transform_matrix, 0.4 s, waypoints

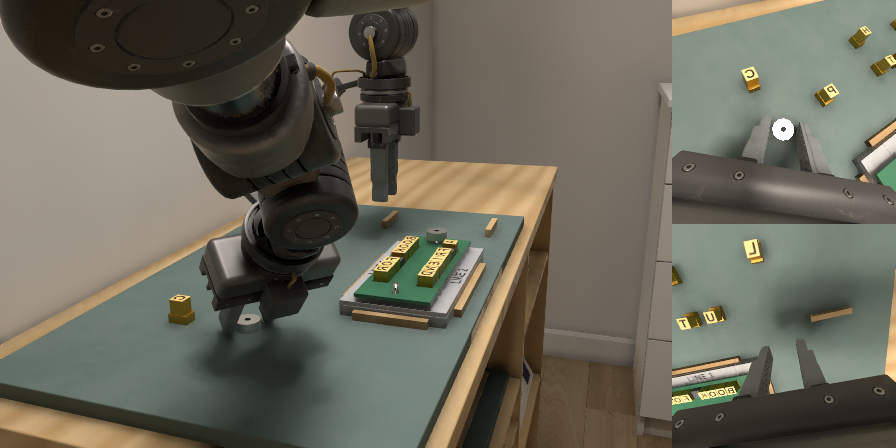R 506 -124 87, 0 0 -100, 8 -100 0, 31. L 521 204 33, 54 -39 -75, -58 -81 0, 32. Base. Camera 165 732 307, 42 -86 -28, -90 -43 -3
right matrix: 0.997 0.075 0.003 0.506 0.075 -0.997 -0.002 -0.124 0.003 0.002 -1.000 0.087; gripper: 0.031
left matrix: 0.608 -0.582 0.540 0.521 -0.434 -0.813 -0.388 0.204 0.665 0.001 -0.747 0.033; gripper: 0.032
base: 0.000 0.000 0.000

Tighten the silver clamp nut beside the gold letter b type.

right matrix: 0.997 0.076 0.003 0.506 0.076 -0.997 -0.002 -0.124 0.003 0.002 -1.000 0.087
left matrix: 0.607 -0.583 0.539 0.516 -0.436 -0.812 -0.387 0.207 0.664 0.000 -0.748 0.044
base: 0.000 0.000 -0.001
